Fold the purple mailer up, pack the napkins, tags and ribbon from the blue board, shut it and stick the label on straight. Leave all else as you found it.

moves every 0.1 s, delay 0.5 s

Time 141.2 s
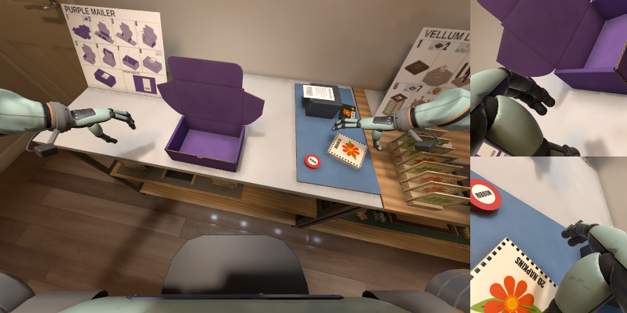C559 R600604330500600500420500559081t513468589i518610589m503611591e630523256 L420588325512598513432518429050t512492605i518430605m504430605e372520242 E500549

R502522498
R500510498
R500502498
Rt499500500
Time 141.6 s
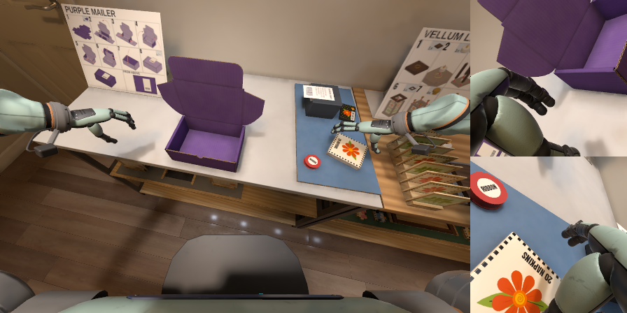C559 R602611328500600500419500559081t513468589i518610589m503611591e630525258 L420588325512598513432518429050t512492605i518430605m504430605e372520242 E500549

Rt498501500
Rt500503503i500497503m500496503
Rt501508507i500491507m500490507
Rt501511509i500487510m500487510
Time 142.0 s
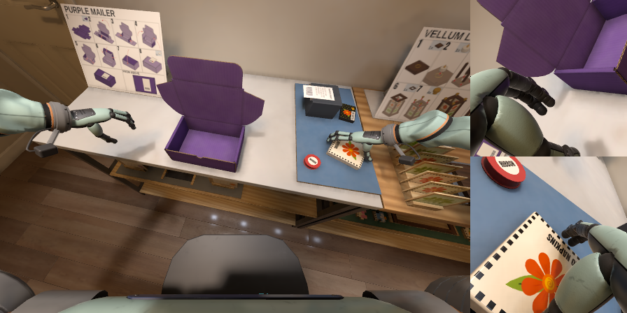C559 R602618327500600500420500559081t513468589i518610589m503611591e630528260 L420588325512598513432518429050t512492605i518430605m504430605e372520242 E500549

Rt500510507i500487509m500487508
Rt500504503i500495503m500488507
Rt500499498m500500499
Rt500502500i500496501m500501498
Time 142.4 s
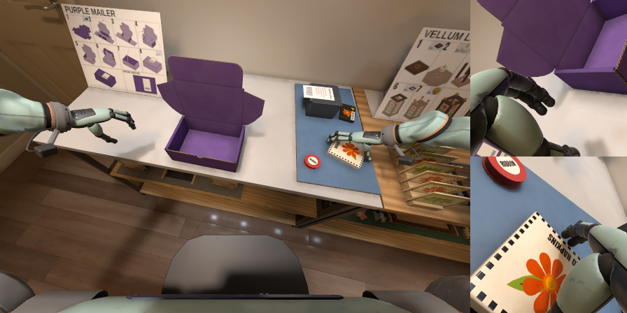C559 R602618328500600500420500559081t512471591i518608592m503608594e630528260 L420588325512598513432518429050t512492605i518430605m504430605e372520242 E500549

hold
Rt500507504i500495503m500497501
Rm500496502
hold
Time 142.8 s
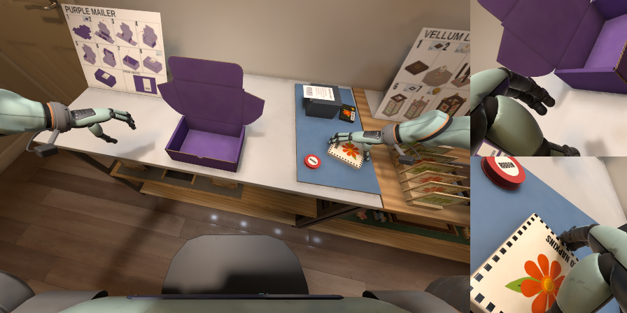C559 R602617328500600500420500559081t513474595i518601597m503599601e630528260 L420588325512598513432518429050t512492605i518430605m504430605e372520242 E500549

hold
hold
hold
hold
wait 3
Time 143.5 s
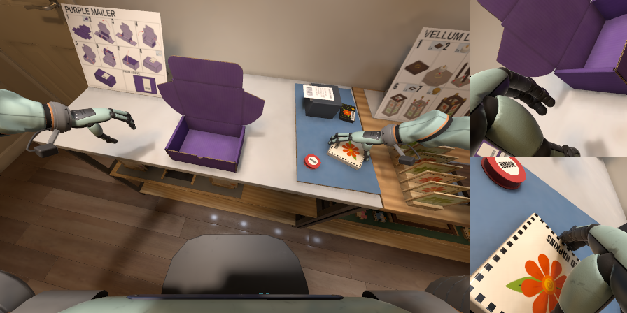C559 R602618328500600500420500559081t513476595i518601597m503599600e630528260 L420588325512598513432518429050t512492605i518430605m504430605e372520242 E500549

R500493499
R500483499
R500467499t499506503i500494503m501496502
R497454499i500494503m500496502
R488452497500499500500t500504503i500494503m500496502
R478459495500497500500t500497499i500500501m500499501
R483477497t500503503i500496503m500495503
R494493499t500509505m500491503
